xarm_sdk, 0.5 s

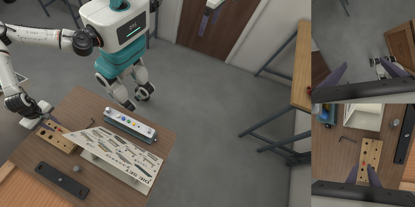R 116 -592 113, 0 1 -100, 23 -97 -1, 32. L 407 330 346, 0 0 -100, 0 -100 0, 128. Base. Camera 686 -488 910, -28 38 -88, 76 64 4
right.set_servo_cartesian([115.9, -592.0, 112.5, -179.5, -0.2, 13.3])
right.set_gripper_position(210)
left.set_servo_cartesian([406.7, 330.0, 345.8, 179.9, 0.0, 0.0])
left.set_gripper_position(850)
base.move(0.0, 0.0, 0.0)

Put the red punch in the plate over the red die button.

right.set_servo_cartesian([111.1, -596.6, 96.2, -179.8, -0.1, 13.0])
left.set_servo_cartesian([406.9, 330.0, 345.7, 180.0, 0.0, 0.0])
